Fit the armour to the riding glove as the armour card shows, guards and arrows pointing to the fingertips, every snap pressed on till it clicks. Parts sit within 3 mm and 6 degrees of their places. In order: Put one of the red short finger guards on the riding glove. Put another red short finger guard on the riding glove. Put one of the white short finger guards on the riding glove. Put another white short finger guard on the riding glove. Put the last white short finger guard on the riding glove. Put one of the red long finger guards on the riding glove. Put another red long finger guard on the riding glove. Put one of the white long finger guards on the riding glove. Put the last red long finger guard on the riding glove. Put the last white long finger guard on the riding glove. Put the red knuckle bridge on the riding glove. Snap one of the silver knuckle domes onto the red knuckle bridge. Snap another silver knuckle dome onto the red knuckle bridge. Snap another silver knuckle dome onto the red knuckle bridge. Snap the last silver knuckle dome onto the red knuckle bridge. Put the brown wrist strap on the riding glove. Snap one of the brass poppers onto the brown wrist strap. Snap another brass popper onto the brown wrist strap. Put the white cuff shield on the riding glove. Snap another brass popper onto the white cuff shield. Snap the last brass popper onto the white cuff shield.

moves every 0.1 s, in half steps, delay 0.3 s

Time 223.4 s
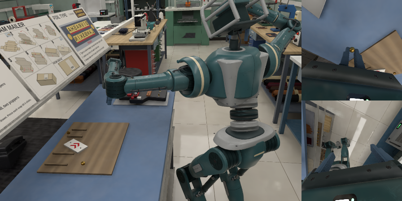C526 R628586615499600501590500544110e692566596 L439645550476597491539501408015e460594478

L609502587498466499500
L602500581499464502500e516484616
L596500575499464502500e523482606
L584500567499466502500
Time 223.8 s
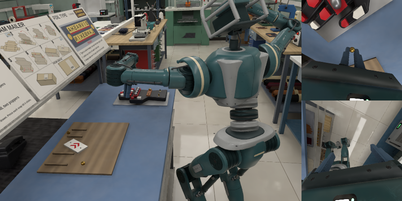C526 R628586615499600501590500544110e692566595 L462645568480597484561499420015e457589500

L572500557499466502500
L557500545497466503500
L544502533497468503500
L529504522499474504500
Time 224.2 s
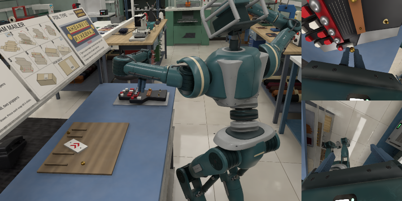C526 R628586615499600500590500543110e692567595 L481645583484596478579499438015e462587523

L517508512499480502500
L509508505500488500500
L501508503
hold
